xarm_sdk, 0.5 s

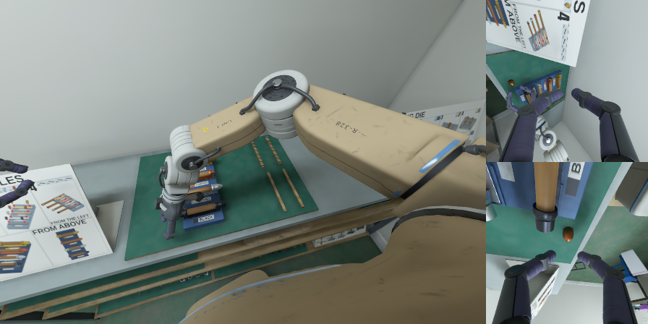R 376 87 883, 0 44 -90, -100 1 0, 34, tips 0 -26 146, 0 25 146. L 465 272 1130, 55 -51 -66, 77 0 64, 13, tips 0 15 146, 0 -15 147. Base. Head -26 49. Camera 89 -31 1412, 59 -29 -75, -44 -90 0
right.set_servo_cartesian([376.0, 87.2, 883.4, 179.7, 25.9, -91.0])
right.set_gripper_position(229)
right.move_thumb(0.0, -25.7, 145.5)
right.move_index(0.0, 24.8, 146.2)
left.set_servo_cartesian([465.2, 272.1, 1129.5, 136.2, 23.0, 69.4])
left.set_gripper_position(90)
left.move_thumb(0.0, 15.3, 145.9)
left.move_index(0.0, -14.6, 146.8)
base.move(0.0, 0.0, 0.0)
head.move(-25.9, 48.7)

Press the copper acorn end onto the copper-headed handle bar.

right.set_servo_cartesian([374.4, 88.4, 869.2, 179.8, 25.9, -91.2])
right.set_gripper_position(228)
right.move_thumb(0.0, -25.8, 145.5)
right.move_index(0.0, 24.8, 146.1)
left.set_servo_cartesian([465.0, 272.3, 1129.5, 136.2, 23.1, 69.5])
left.set_gripper_position(92)
left.move_thumb(0.0, 15.4, 145.9)
left.move_index(0.0, -15.4, 146.1)
